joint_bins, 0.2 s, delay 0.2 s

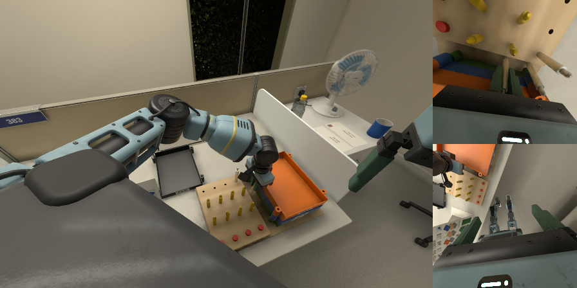R joints 113 29 -62 116 -69 115 -87, 347 -116 455, 0 0 -100, 0 -100 0, 110. L joints 97 18 -111 76 87 -65 25, 519 107 74, 1 1 -100, 58 81 1, 13. Torso joints 482. Base. Head 32 44. Camera 128 44 658, 61 38 -69, 53 -85 0

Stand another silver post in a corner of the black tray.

128 128 128 128 128 128 128 255 134 131 132 135 130 122 130 0 128 128 128 128 128 128
